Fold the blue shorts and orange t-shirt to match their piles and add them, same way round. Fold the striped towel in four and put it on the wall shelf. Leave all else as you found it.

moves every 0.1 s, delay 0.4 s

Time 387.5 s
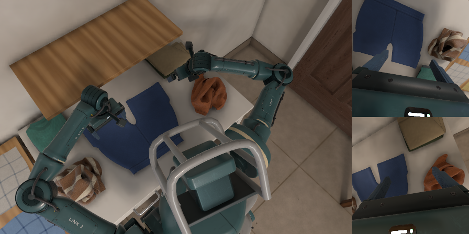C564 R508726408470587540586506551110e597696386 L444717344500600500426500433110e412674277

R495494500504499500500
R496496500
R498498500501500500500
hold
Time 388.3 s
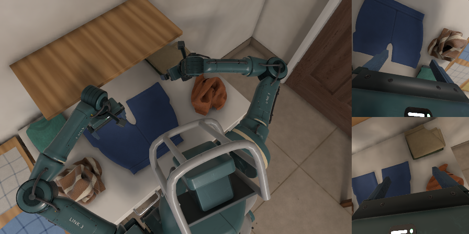C564 R502721408470582548585500553110e592692388 L444717344500600500426500433110e412674277

hold
R497503500501500500500 L502503497500497499500
R492507499501499501493 L504507494501492498493
R486511498502498502500 L505512491501488498500
R482512498503497502492 L506514489501485497492
R479513497502497501500e485500506 L507515488502484497500
R478514496502498502496e485501506 L507515488502484497496
R478514495502498502500e484503506 L506516488501484496500
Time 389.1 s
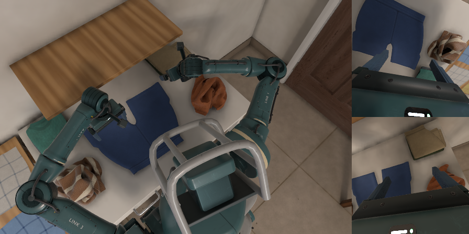C564 R500723408468581549584500554103e590692389 L445719342502600501431502427103e410675274

R478514494502497501495e482505506 L506516489501485496495
R477513494502497501500e479502505 L506515490501485496500
R476514493502498502495 L506515490501485497495
R475513493502498502500 L506515490501486497500
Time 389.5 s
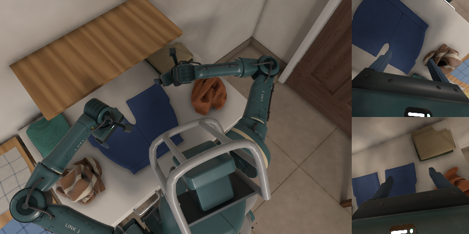C564 R491729406464579551582500557094e583693391 L448725337506600505451507413094e406678269

R475513493501497501496 L506514490501486496496
R475513492501497501500 L505515491500486496500
R474513491502497501496 L505515492500487497496
R474514491501497501500 L504515492500487497500
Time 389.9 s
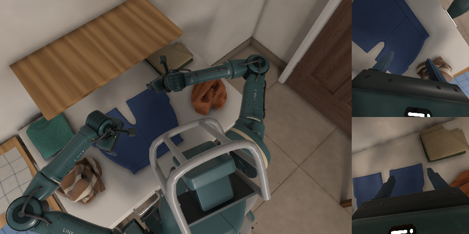C564 R481735404461576552580500560084e573695394 L450732333509599508472510405084e404681264

R473514490501497501495 L504515493500487497495
R472513489501497500500 L504515494500488497500
R472513490500497500496e472505498 L504514494500489497496
R472513489500497500500e473505497 L503515494500489497500
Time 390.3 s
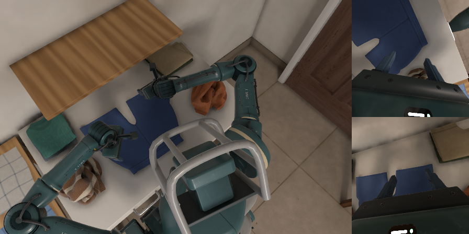C564 R469741400458575551577500563076e562698395 L453739329513599511493512401076e402684261

R472513488500497500496e473506496 L503515495500489497496
R470514487500497500500e470507494 L502515495500489496500
R469513487500497500495e471508493 L503514495500489496495
R468513486500497500500e470508491 L503514495500489497500
